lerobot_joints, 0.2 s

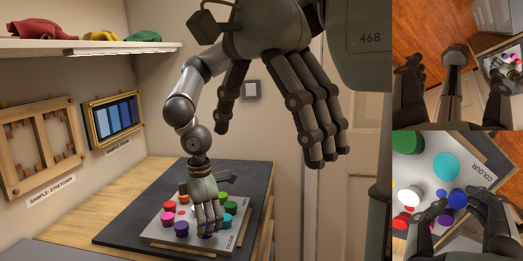R joints 37 65 -65 115 -75 -28 59, 366 -331 929, 0 0 -100, 31 95 0, 38, tips 0 -29 145, 23 24 146, 0 27 147, -23 24 146. L joints 125 6 -110 96 -70 33 -90, 486 -23 1264, 0 0 -100, 0 -100 0, 126, tips 0 76 145, 23 -74 147, 0 -74 147, -23 -74 147. Torso joints 921. Base. Camera 724 175 1357, -56 -79 -27, -80 60 -9
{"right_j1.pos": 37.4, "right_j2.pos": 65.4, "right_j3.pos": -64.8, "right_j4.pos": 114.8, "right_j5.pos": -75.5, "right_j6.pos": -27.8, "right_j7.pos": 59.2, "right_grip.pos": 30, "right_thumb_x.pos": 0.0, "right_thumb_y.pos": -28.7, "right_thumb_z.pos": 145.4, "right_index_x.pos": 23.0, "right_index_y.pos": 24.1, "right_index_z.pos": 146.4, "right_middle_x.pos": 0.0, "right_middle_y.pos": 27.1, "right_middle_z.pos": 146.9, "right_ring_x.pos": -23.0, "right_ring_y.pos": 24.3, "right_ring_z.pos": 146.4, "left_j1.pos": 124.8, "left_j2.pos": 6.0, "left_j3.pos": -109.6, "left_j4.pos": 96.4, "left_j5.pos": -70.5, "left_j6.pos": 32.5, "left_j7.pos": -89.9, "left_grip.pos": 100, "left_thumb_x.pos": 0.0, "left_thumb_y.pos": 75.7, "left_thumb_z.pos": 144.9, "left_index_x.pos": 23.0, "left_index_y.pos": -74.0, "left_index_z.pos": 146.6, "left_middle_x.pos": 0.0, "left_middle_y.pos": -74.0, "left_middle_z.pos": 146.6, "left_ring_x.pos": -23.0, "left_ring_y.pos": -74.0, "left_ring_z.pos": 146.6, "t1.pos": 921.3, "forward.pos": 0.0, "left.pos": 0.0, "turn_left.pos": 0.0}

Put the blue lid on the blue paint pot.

{"right_j1.pos": 37.4, "right_j2.pos": 65.3, "right_j3.pos": -64.8, "right_j4.pos": 114.6, "right_j5.pos": -75.6, "right_j6.pos": -27.8, "right_j7.pos": 59.2, "right_grip.pos": 18, "right_thumb_x.pos": 0.0, "right_thumb_y.pos": -25.7, "right_thumb_z.pos": 144.4, "right_index_x.pos": 23.0, "right_index_y.pos": 23.5, "right_index_z.pos": 146.5, "right_middle_x.pos": 0.0, "right_middle_y.pos": 23.6, "right_middle_z.pos": 146.0, "right_ring_x.pos": -23.0, "right_ring_y.pos": 23.8, "right_ring_z.pos": 146.4, "left_j1.pos": 124.8, "left_j2.pos": 6.0, "left_j3.pos": -109.6, "left_j4.pos": 96.4, "left_j5.pos": -70.5, "left_j6.pos": 32.5, "left_j7.pos": -89.9, "left_grip.pos": 100, "left_thumb_x.pos": 0.0, "left_thumb_y.pos": 75.7, "left_thumb_z.pos": 144.9, "left_index_x.pos": 23.0, "left_index_y.pos": -74.0, "left_index_z.pos": 146.6, "left_middle_x.pos": 0.0, "left_middle_y.pos": -74.0, "left_middle_z.pos": 146.6, "left_ring_x.pos": -23.0, "left_ring_y.pos": -74.0, "left_ring_z.pos": 146.6, "t1.pos": 921.1, "forward.pos": 0.0, "left.pos": 0.0, "turn_left.pos": 0.0}
